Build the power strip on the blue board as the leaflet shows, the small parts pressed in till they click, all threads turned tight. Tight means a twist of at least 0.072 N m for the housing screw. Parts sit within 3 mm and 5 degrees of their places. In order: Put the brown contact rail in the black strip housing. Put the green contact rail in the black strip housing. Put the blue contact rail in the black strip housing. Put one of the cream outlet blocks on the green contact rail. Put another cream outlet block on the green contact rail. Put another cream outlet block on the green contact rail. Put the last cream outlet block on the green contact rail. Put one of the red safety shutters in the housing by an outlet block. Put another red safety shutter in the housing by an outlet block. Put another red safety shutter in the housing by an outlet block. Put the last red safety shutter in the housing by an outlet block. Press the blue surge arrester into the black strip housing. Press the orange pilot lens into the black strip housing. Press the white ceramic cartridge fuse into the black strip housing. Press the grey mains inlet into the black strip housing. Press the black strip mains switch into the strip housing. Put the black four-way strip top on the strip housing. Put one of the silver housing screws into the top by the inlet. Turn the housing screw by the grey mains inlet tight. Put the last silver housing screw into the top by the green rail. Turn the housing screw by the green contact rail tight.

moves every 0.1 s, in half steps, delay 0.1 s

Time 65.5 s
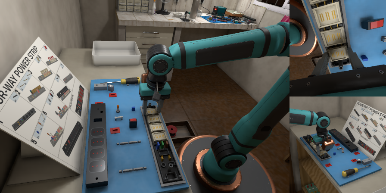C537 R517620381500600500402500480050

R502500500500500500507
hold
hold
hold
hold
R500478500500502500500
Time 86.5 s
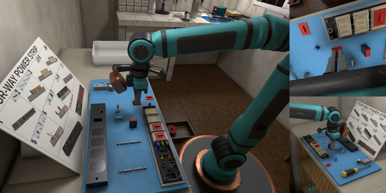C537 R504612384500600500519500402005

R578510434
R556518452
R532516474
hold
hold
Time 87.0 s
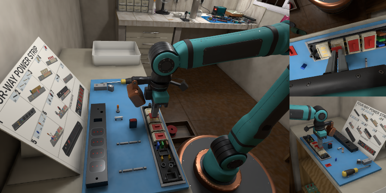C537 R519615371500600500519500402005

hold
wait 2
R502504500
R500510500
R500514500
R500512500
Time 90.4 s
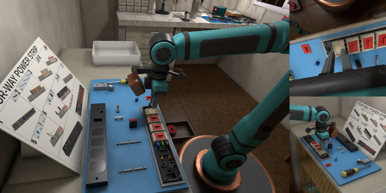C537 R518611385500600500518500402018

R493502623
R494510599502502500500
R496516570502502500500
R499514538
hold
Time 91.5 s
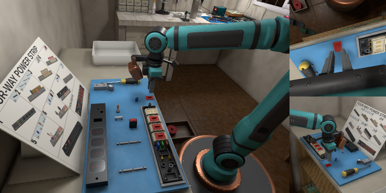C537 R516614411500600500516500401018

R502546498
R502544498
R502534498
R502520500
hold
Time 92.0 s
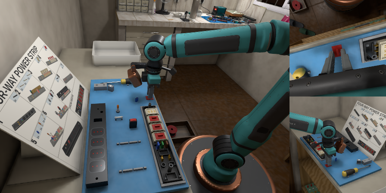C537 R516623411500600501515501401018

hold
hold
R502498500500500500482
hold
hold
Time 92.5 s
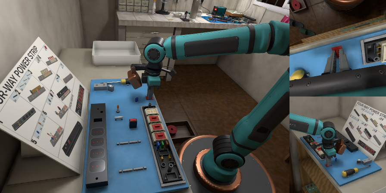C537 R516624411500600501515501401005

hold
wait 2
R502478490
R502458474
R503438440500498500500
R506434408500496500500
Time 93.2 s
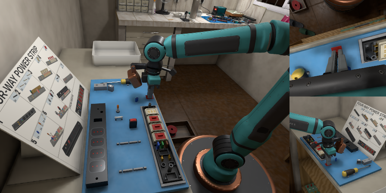C537 R516621409500600501515501401005

R506452382498494500500
R507474371498494500500
R507502390498494500500
R504516419
R504516456
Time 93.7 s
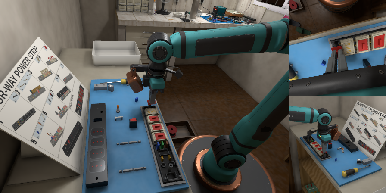C537 R517613387500600501519501402005

hold
hold
R502500498
hold
hold
R502504500
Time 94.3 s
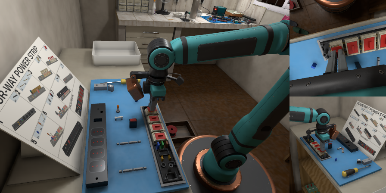C537 R517615381500600500519500402005

R502510500498498500500
R502514500
R502512500
R502508498
R502506498
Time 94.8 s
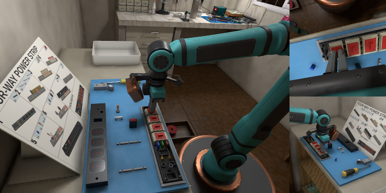C537 R517617381500600500520500402005

hold
R502502500
hold
hold
R502500500500500500510
R502500500500500500506
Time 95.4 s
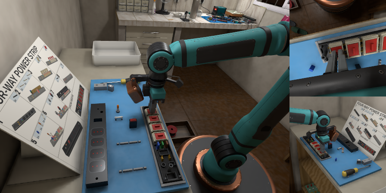C537 R517618381500600499520499402005

hold
hold
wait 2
R500482500500502500500
R498464500500506500500
R491456502500524500500
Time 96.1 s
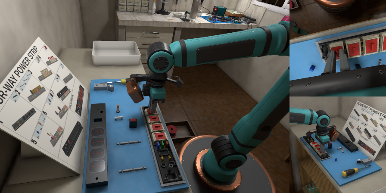C537 R517618381500600500520500402011

R485464505500546500500
R472480510500574500500
R463492511500594500514
R458496513500606500500
R458496514500608500500
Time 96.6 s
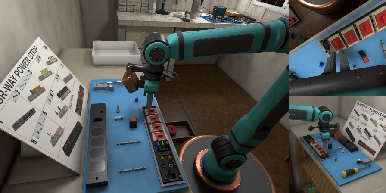C537 R513612383500600499482500402011

R459498515500610500500
R458498514502610499500
R459498512502608499500
R459500512501604501500
R467506510502586501500
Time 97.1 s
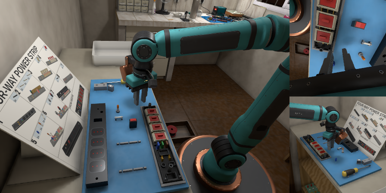C537 R503612385501600499416500445025

R477514507500562500500
R488514505500534500500
R496506501500516500500
R502500500
hold
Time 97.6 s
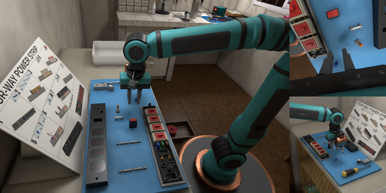C537 R498614387500600500401500486025

hold
R502486500
R502468500
R502442500
R502424500
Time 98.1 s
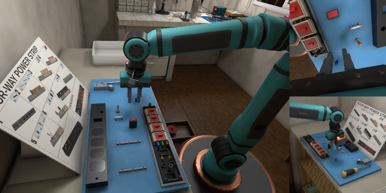C537 R498611387500600500401500487025

R502426500
R502442500
R502466500
R502484500
hold
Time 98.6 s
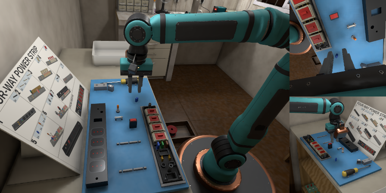C537 R498599387500600500401500487025

hold
hold
R503496506500488500500
R506498517500474500500
R509514536500452500500
R511536549500432502500
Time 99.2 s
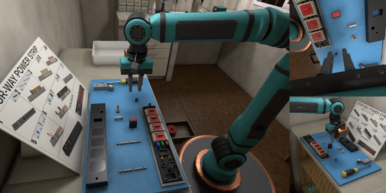C537 R499599389500600500403500478025

R513566559501416502500
R514586563502410501500
R513592555502422501500
R509584542500440500500
R506564525501464501500
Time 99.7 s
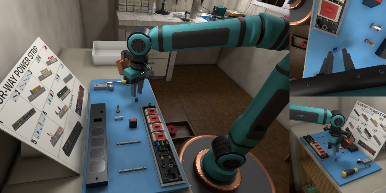C537 R501615401500600500431500428025

R505542512501482501500
R504522505
hold
hold
R502498499
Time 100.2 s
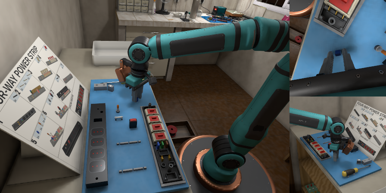C537 R501622403500600500440500420025

hold
hold
hold
R502498499500500500475
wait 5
R504480492500502500500
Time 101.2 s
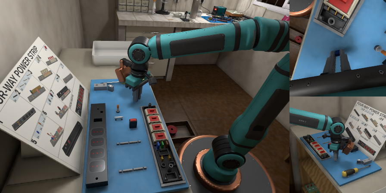C537 R501622403500600500440500420013

R512460479500506500500
R523438447500514500500
R536432416500522500500
R546450388500530500500
R551474373500534500500
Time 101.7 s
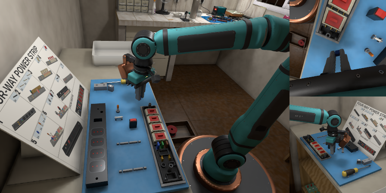C537 R505613393500600501433500426013

R554490365497536500500
R555496365497536500500
R557498365497536500500
R557500365498536499500
R556500364498536499500
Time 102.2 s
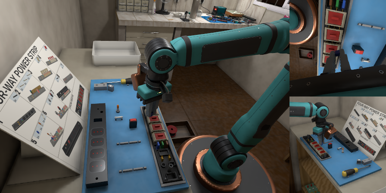C537 R516611365499600501416500446013

R555500365498536499500
R556500364498536499500
R555500367498536499500
R550508380498532499500
R541518402498526499500
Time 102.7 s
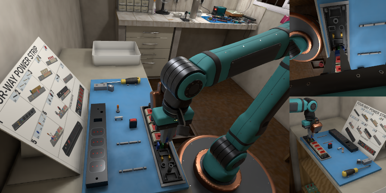C537 R527611337499600502404500471013

R527532435498516499500
R515536464498508500500
R507528487
R503514496498502500500
hold
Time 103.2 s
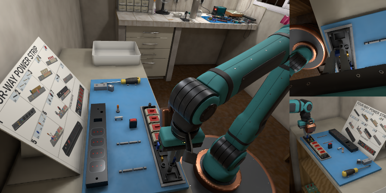C537 R532617326500600501402500480013

hold
hold
R502504502
R502510502
R502512502
R502512502
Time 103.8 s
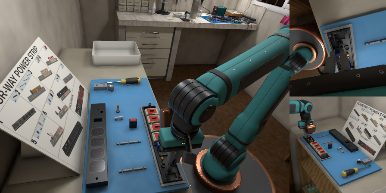C537 R532618326500600500402500480013

R502512502
R502512500
R502508500
R502508500
hold
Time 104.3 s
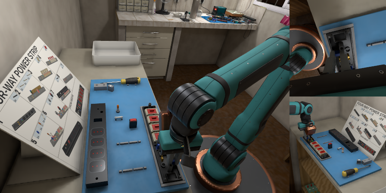C537 R532621326500600501402500480013

hold
R502506500
R502512500
R502516500
R502518500
hold
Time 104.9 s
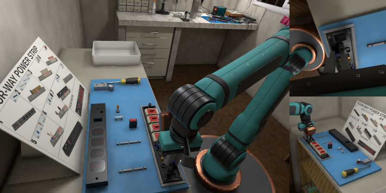C537 R532622326500600500402500480013

hold
R502508500
R502500500
R502496500
R502492500
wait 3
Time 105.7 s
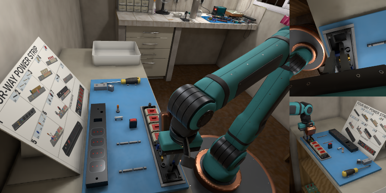C537 R532621326500600501402500480013

hold
R502500502
R502502502
hold
R502500500500500500510
R502498500500500500506
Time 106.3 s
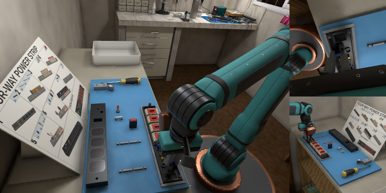C537 R532622326500600500402500480013

hold
hold
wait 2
R502476500
R499454504
R489440516
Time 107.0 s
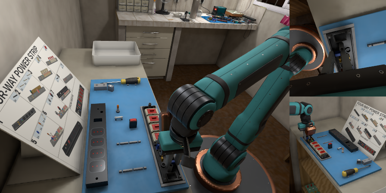C537 R532621326500600500402500480019

R475442534
R449458563
R425478589
R409492608
R403498617
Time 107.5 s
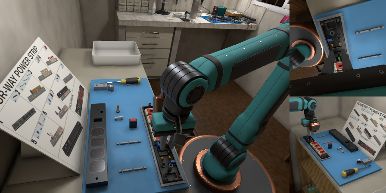C537 R524611335500600500402500480019

R400500621
R400500623
R400500623
R400498623
R400498621
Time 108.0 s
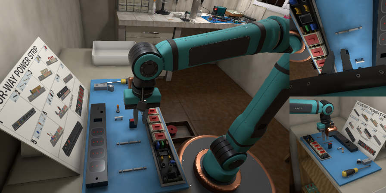C537 R503611360501600499402500480019

R405500617
R421508596
R443516570
R470514539
hold
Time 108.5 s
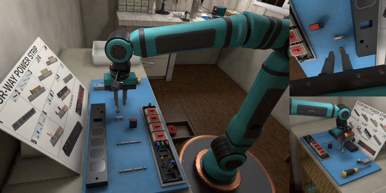C537 R484612382501600500402501480019

hold
hold
R500500500
hold
hold
R502508500
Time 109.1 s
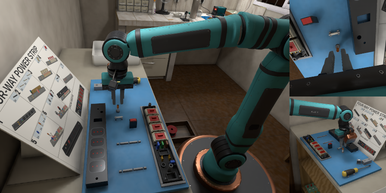C537 R482613384500600500402500480019

R502520500
R502530498
R502532498
R502522498
hold
